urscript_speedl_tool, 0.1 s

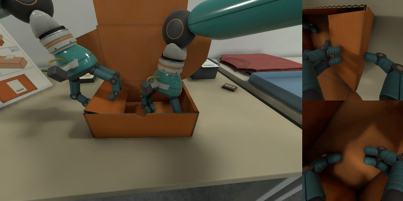R 20 255 277, -17 98 -7, -72 -7 69, 42, tips 0 -31 128, 12 29 130, -12 29 130. L -126 193 275, 39 92 0, -92 39 -1, 43, tips 0 31 129, 12 -29 130, -12 -29 130. Base. Head 0 35. Camera 259, 0 57 82, 100 0 0

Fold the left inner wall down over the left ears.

speedl(in_tool([0.000, 0.000, 0.000, 0.00, 0.00, 0.00]), a=5) # right
rq_move(165) # right
set_thumb([0.000, 0.000, 0.000]) # right
set_index([0.000, 0.000, 0.000]) # right
set_middle([0.000, 0.000, 0.000]) # right
speedl(in_tool([0.001, 0.011, 0.055, -0.61, -0.02, 0.01]), a=5) # left
rq_move(167) # left
set_thumb([0.000, 0.000, 0.000]) # left
set_index([0.000, 0.000, 0.000]) # left
set_middle([0.000, 0.000, 0.000]) # left
set_base([0.000, 0.000, 0.00])
set_head([0.00, 0.00])
